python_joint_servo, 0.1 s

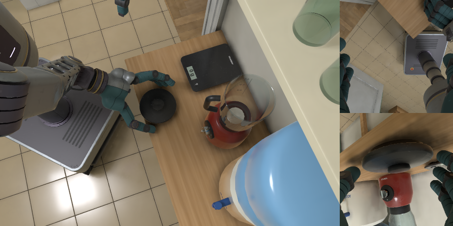R joints -4 90 9 111 10 -69 -111, 643 136 47, 73 23 -64, -17 97 16, 161, tips 0 -95 232, 37 95 235, 0 94 235, -37 95 235. L joints 14 16 -5 126 -32 35 97, 489 383 391, 0 0 -100, 0 -100 0, 202, tips 0 120 232, 37 -117 234, 0 -117 234, -37 -117 234. Torso joints 336. Camera 843 -148 1063, -13 26 -96, 90 44 0
right.servo_j([-0.077, 1.572, 0.149, 1.932, 0.171, -1.198, -1.943])
right.gripper.move(0.161)
right.move_thumb(0.000, -0.095, 0.232)
right.move_index(0.037, 0.095, 0.235)
right.move_middle(0.000, 0.094, 0.235)
right.move_ring(-0.037, 0.095, 0.235)
left.servo_j([0.245, 0.285, -0.085, 2.206, -0.558, 0.608, 1.700])
left.gripper.move(0.202)
left.move_thumb(0.000, 0.120, 0.232)
left.move_index(0.037, -0.117, 0.234)
left.move_middle(0.000, -0.117, 0.234)
left.move_ring(-0.037, -0.117, 0.234)
torso.move(0.336)

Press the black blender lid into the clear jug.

right.servo_j([-0.075, 1.579, 0.143, 1.912, 0.162, -1.177, -1.940])
right.gripper.move(0.156)
right.move_thumb(0.000, -0.093, 0.232)
right.move_index(0.037, 0.091, 0.235)
right.move_middle(0.000, 0.091, 0.235)
right.move_ring(-0.037, 0.091, 0.235)
left.servo_j([0.246, 0.285, -0.085, 2.205, -0.556, 0.609, 1.698])
